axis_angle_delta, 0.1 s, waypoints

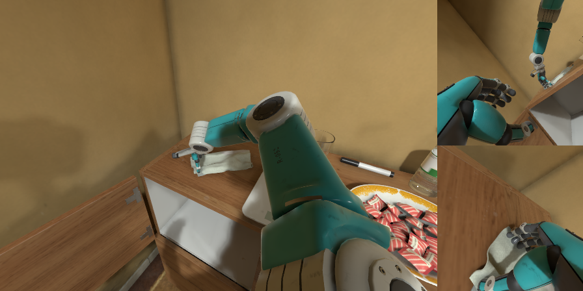R 388 -443 811, 2 -2 -100, 72 -70 3, 54, tips 10 -3 82, 14 61 83, 2 60 82, -9 61 81, -18 61 71. L 290 -9 860, 8 -82 -56, -26 52 -81, 34, tips 10 -9 82, 14 -53 83, 2 -53 83, -8 -54 80, -18 -55 72. Head -60 33. Camera 99 -78 1178, 42 -73 -55, -87 -50 0

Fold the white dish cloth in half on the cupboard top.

right position: 0.0 0.0 0.4; rotation: -0.61 -0.64 0.47 0.7; gripper: 4.8; thumb: 0.0 0.7 0.1; index: 0.0 -0.3 0.0; middle: 0.0 -0.2 0.0; ring: 0.1 -0.5 0.0; little: 0.0 -0.3 0.1
left position: 0.0 -0.1 0.0; rotation: -0.55 0.20 0.81 0.6; gripper: 3.4; thumb: 0.0 0.0 0.0; index: 0.0 0.0 0.0; middle: 0.0 0.0 0.0; ring: 0.0 0.0 0.0; little: 0.0 0.0 0.0
head: 0.2 0.6
